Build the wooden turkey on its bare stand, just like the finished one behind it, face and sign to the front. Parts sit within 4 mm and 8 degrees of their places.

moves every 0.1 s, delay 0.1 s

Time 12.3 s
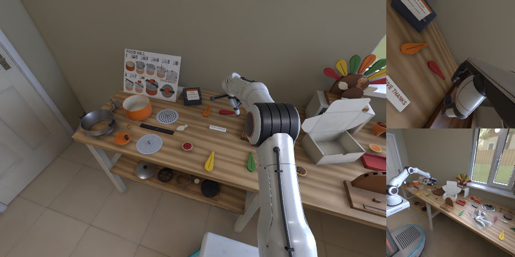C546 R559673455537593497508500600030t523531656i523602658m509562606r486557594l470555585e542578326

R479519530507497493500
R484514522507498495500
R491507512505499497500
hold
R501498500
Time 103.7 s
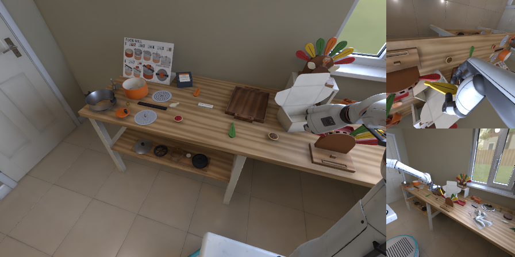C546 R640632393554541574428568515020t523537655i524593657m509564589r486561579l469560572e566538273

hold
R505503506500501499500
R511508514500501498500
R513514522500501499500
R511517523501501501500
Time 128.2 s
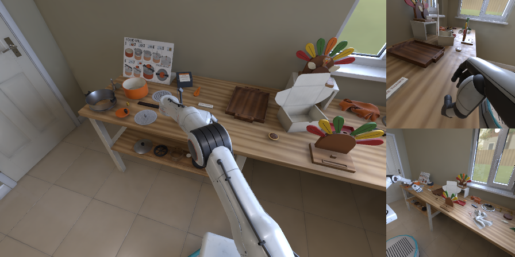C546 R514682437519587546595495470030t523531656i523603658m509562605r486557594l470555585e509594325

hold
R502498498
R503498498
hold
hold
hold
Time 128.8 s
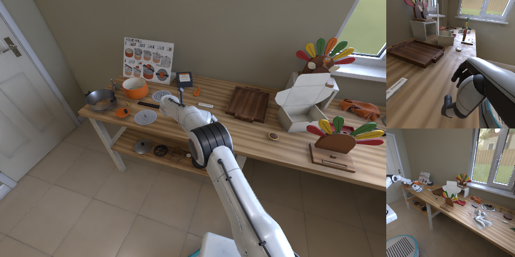C546 R514682437519587546595495470030t523531656i523603658m509562605r486557594l470555585e509593325

B503501500
B510505500
R501499499 B520511500
B530517499
B538522499
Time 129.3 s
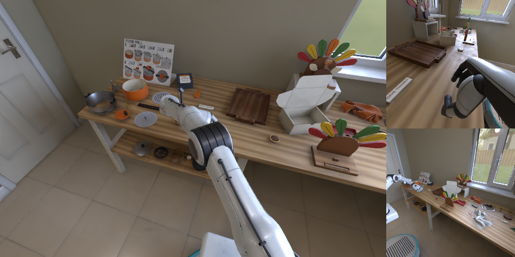C546 R514682437519586547595496470030t523531656i523603658m509562605r486557594l470555585e509593325

B546526499
B551529499
B555531499
B557532499
B557532499
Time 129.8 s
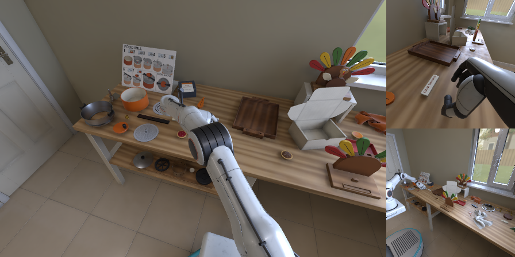C546 R514682437519587546595495470030t523531656i523603658m509562605r486557594l470555585e510593325

B556532499
B553530499
B548527499
B542524499
B534519499
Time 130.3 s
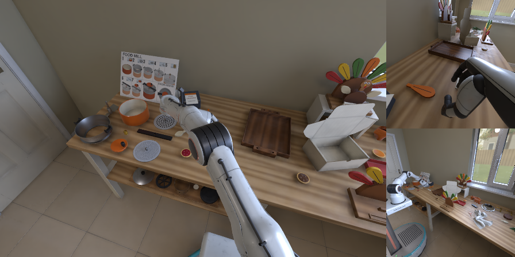C546 R515682437519587546595495470030t523531656i523603658m509562605r486557594l470555585e510593324

B525514499
B515508500
hold
hold
R501498499 B500500500
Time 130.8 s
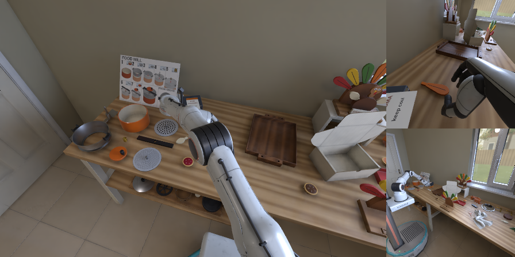C546 R515682437519587546595495470030t523531656i523603658m509562605r486557594l470555585e510593325

R501499506
R501500512500501500500
R501499508
R500498502
hold
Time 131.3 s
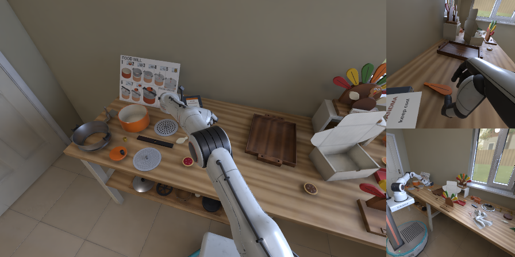C546 R515682440519587546595495469030t523531656i523603658m509562605r486557594l470555585e510599327

hold
hold
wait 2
R500498500
hold
hold
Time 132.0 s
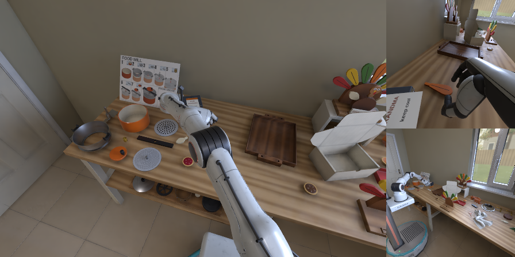C546 R514682441519587546595495469030t523531656i523603658m509562605r486557594l470555585e509599327

R501499498
hold
R504503501
R510512505
R514518507500501500500
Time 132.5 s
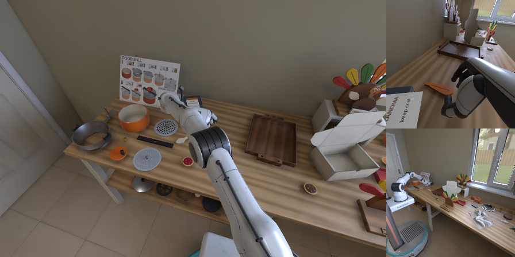C546 R516684442519587546595495469030t523531656i523603658m509562605r486557594l470555585e510601328

R513518507
R509515504
R505513501
R501510499
R500507499
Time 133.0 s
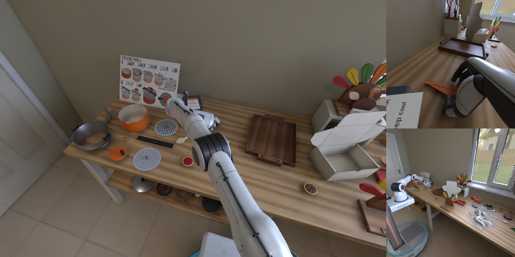C546 R520693444520587546595495468030t523531656i523603658m509562605r486557594l470555585e511610329

R500505498
hold
hold
Rt498499502
Rt498498502
R502501498t500504500i501495498
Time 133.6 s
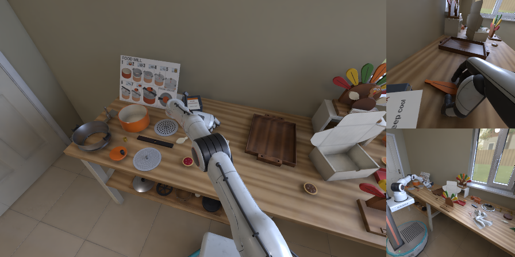C546 R520693445519586547595496469029t524532656i523603658m509562605r486557594l470555585e511609330

R502498498t500504499
R502496498
Ri501496499
Rt500504500i500495500
Ri500495500
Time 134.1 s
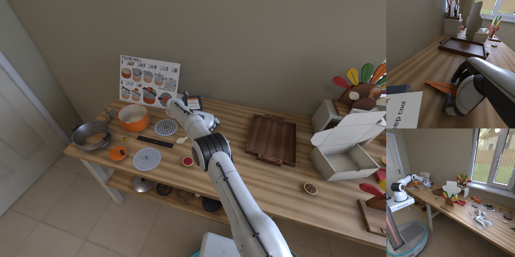C546 R520693444520587546595495468021t524537655i524595656m509562605r486557594l470555585e512609329

Rt500504500i500495500
Rt500499500i500499500
Rt500503498i501494498m500500498r500500498l500500498
Rt501509496i502490495m500499495r500500496l500500496
Rt501513495i502487494r500500496l501500496
Rm500500495r500500496l501501496
Rt501515495i502486494m500500495r500500496l501501496
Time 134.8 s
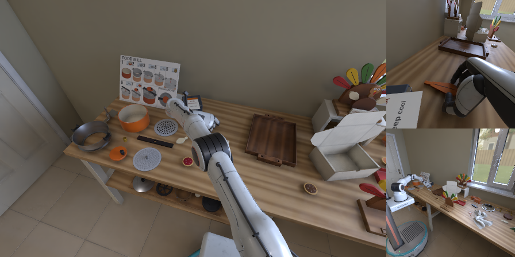C546 R520693444520587546595495468018t524538655i524593657m509561601r486557590l470555581e511609329

R501494499r500500496
R501487499m500500496r500501496l500501497
R503481498501502500500m500500496r499501496l500501497
R508480496502504502500
R515484494503508504500m500501496r499501496l500501497
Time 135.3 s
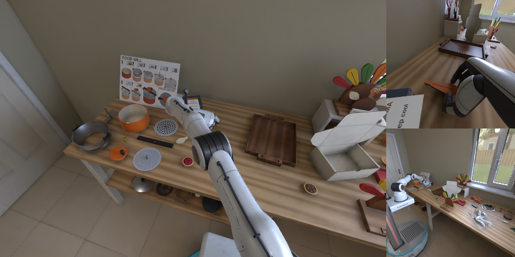C546 R521687444520586547594496467018t524538655i524593657m509561594r486558584l470557575e512604329

R523489492504512507500
R527493491504515508500
R529493490505516508500m500502498r500502498l500501499
R529493488505517508500
R529493487505517508500
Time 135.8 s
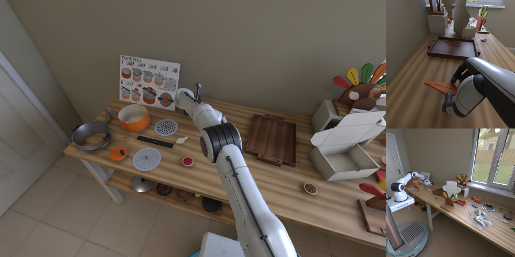C546 R533683440521585549583511445020t524538655i524593657m509563590r486559580l469559573e520595329

R528492487504516507500
R528492487504516507500
R528491486504517507500
R529490484503517507500
R528490483503517508500
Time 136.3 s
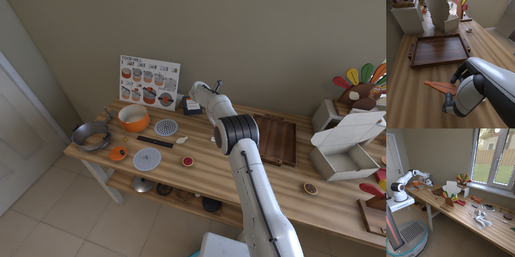C546 R549679434525583549559527424020t524538655i524593657m509564589r486560580l469559572e529586328

R528489483503517508500
R528488482503517507500
R528488481502517507500
R528487479502517508500
R528486478502516508500
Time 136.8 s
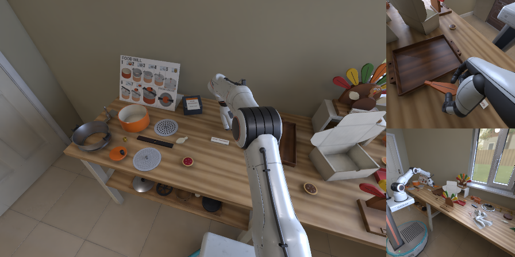C546 R564673424528584546528539412020t524538655i524593657m509564589r486560580l469559572e540576325

R529485477502516508500
R529485477502517508500
R529485476501517509500
R529484475501516509500
R530483473501516509500
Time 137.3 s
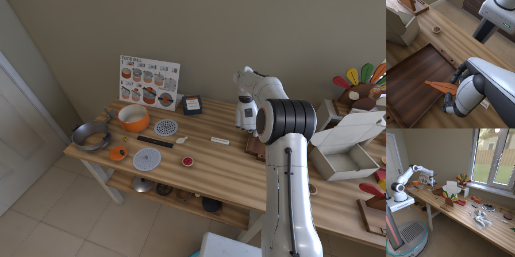C546 R579666412528587541493544410020t524538655i524593657m509564589r486560580l469559572e551565317

R530483472501516509500
R531483472502516510500
R532482472502516510500
R533481470502515510500
R534481470503515511500
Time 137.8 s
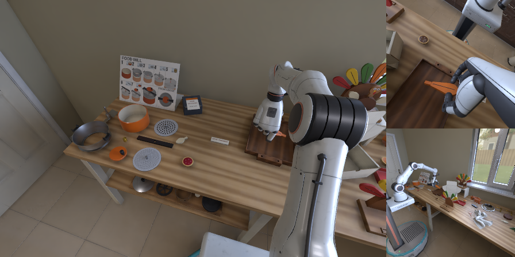C546 R595657397523590536459543419020t524538655i524593657m509564589r486560580l469559572e563556306

R535480469504515511500
R536481469504514511500
R538481468505514510500
R541480469506514510500
R541480469507513510500
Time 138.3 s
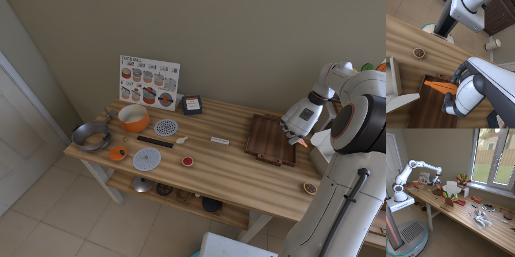C546 R617646379514590540429538441020t524538655i524593657m509564589r486560580l469559572e573550293

R543481470508513509500
R544481471509512508500
R544482471509512507500
R544483472510511506500
R544483472511511505500
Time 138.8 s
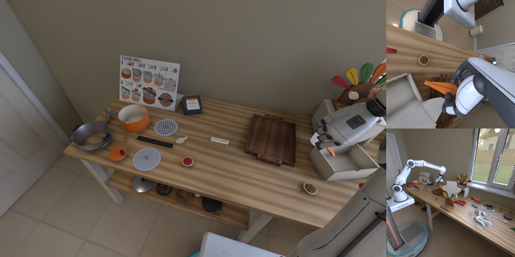C546 R638636366511585551414533463020t524538655i524593657m509564589r486560580l469559572e583548281

R544484472511510505500
R544485472511510505500
R544486472512510504500
R544486472512510503500
R543487471512509503500
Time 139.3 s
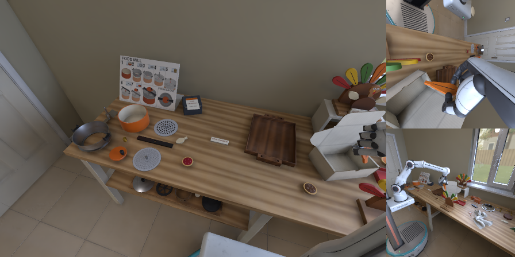C546 R663628352514574566405529487020t524538655i524593657m509564589r486560580l469559572e594551272

R543487470512509503500
R542490469512509504500
R540492467512509504500
R538495464512510505500
R534499461512510507500
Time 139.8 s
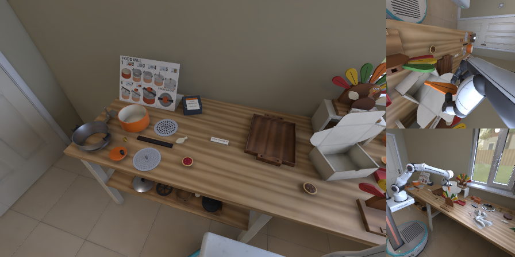C546 R687621336520559578403522508020t524538655i524593657m509564589r486560580l469559572e607560261

R526505460511509510500
R515510463509507513500
R506513473506505511500
R501516484504503507500
R499513493502502504500
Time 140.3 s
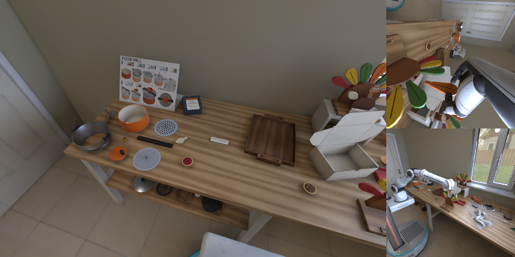C546 R697625318520550584403500523020t524538655i524593657m509564589r486560580l469559572e616570252

R498507498
hold
hold
R499500500
hold
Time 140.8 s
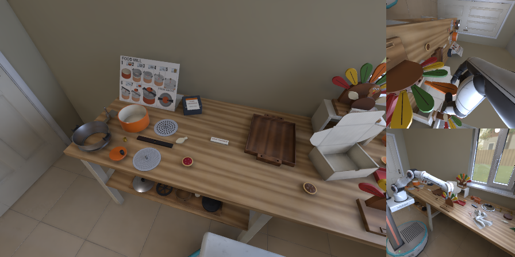C546 R697628317519550584403497524020t524538655i524593657m509564589r486560580l469559572e617571252

hold
R498500501
R497500501
hold
hold
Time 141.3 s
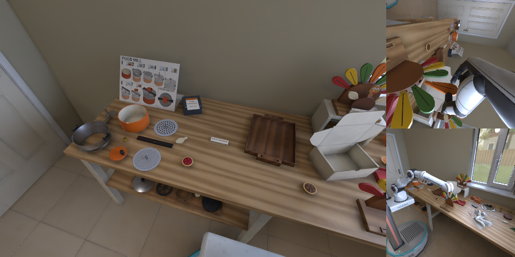C546 R697629317520550584403497524020t524538655i524593657m509564589r486560580l469559572e617570252

hold
R499506499
R498512499501499500500
R498512499
R499507500
R499504500
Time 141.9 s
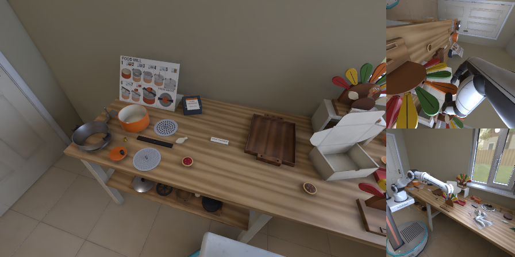C546 R696633317519549585403497523020t524538655i524593657m509564589r486560580l469559572e618572252

R498504500
hold
R499500500
hold
hold
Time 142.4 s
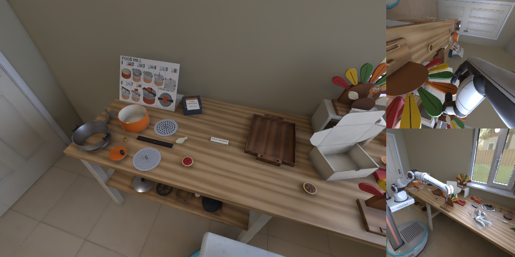C546 R696635317519549585403497523020t524538655i524593657m509564589r486560580l469559572e618573252

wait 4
R498498500
hold
hold
hold
R499504499500502500500
R499509498500503500500
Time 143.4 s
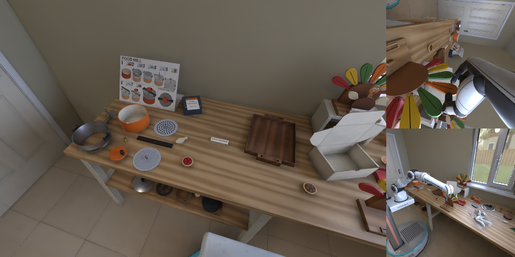C546 R696635317519549585403497523020t524538655i524593657m509564589r486560580l469559572e618572252

R498510498500503500500
R498508499500503500500t501511496i502490496r500501500
R498504499t500504499i500496499
R498501499t500499500i500501500r500499500
R497499499t500498500r500499500
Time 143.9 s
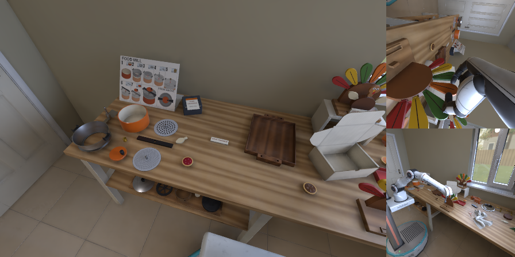C546 R696639316523549584404497528020t524538655i524593657m509564589r486561580l469559572e617571251

R497499499t500497500i500503500
Rt499496500i499505500m500499504r500499503l500499502
Rt500498500m500498509r500496504l501496504
Rm500497511r500498508l501497507
Rt500501500m500499510l501499504
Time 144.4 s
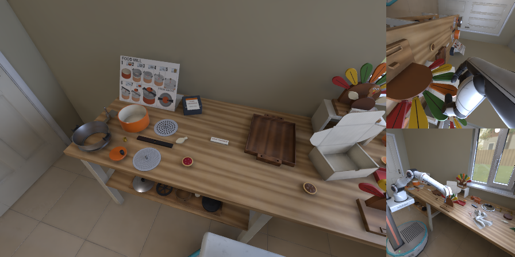C546 R696639316523549584404497528025t523534655i524598657m509562595r486557583l469556575e616570251

Rm500500507r500499505l501500503
Rr500500503l501500502
Rm500500503r500500503l500500502
R499499499r500500503l500500502
R497497494r500500503l500500502
